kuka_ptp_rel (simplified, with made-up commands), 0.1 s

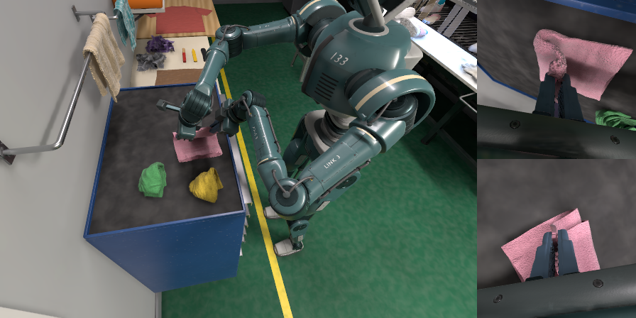R joints 84 2 -94 69 -121 96 72, 562 -24 1031, 34 -35 -87, -14 -94 32, 6. L joints 62 24 -78 118 35 -78 83, 444 -30 1034, 53 -35 -77, 20 94 -29, 6. Torso joints 501. Base. Camera 496 580 1639, -15 -60 -79, -98 19 4

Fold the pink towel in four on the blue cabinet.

R: PTP_REL {A1 -0.29, A2 -1.41, A3 -0.45, A4 -1.82, A5 -0.16, A6 0.21, A7 -0.04}
R: GRIP(4.3)
L: PTP_REL {A1 -0.81, A2 1.22, A3 0.11, A4 0.42, A5 -0.38, A6 1.58, A7 -0.27}
L: GRIP(6.2)
